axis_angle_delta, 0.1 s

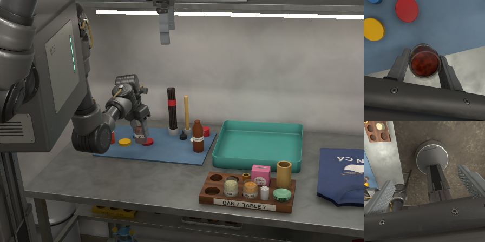R 385 33 657, 0 0 -100, 0 -100 0, 110. L 190 618 107, 13 17 -98, 80 -60 0, 47. Base. Camera 531 -1203 1004, -9 90 -42, 100 8 -5

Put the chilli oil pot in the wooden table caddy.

right position: 0.0 0.0 0.0
left position: 5.4 -2.0 0.9; rotation: -0.01 -0.12 -0.99 4.0; gripper: 4.4
base: 0.0 0.0 0.0
